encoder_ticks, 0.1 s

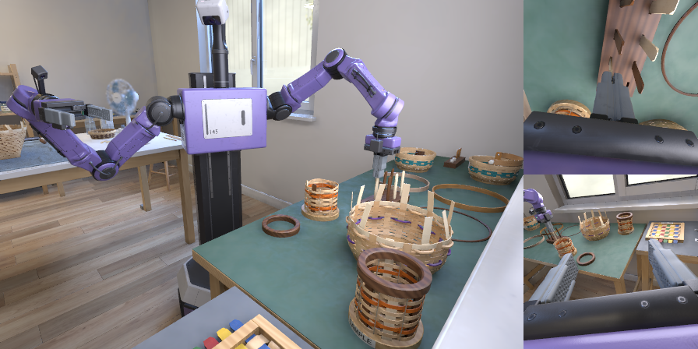R joints -6 45 -125 114 87 100 -69, 414 -423 319, 67 73 -13, 74 -67 0, 94. L joints 141 37 13 87 -22 -73 -43, 545 381 114, 0 0 -100, 96 29 0, 2. Torso joints 621. Base. Camera 1213 -299 400, -88 36 -31, 38 93 0
1978,2558,628,3345,3041,3180,1262,94,3651,2464,2198,3036,1795,1218,1560,2,621,0,0,2048

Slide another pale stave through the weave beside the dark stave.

1978,2557,628,3345,3041,3181,1262,94,3684,2460,2197,3033,1820,1178,1568,0,621,0,0,2048
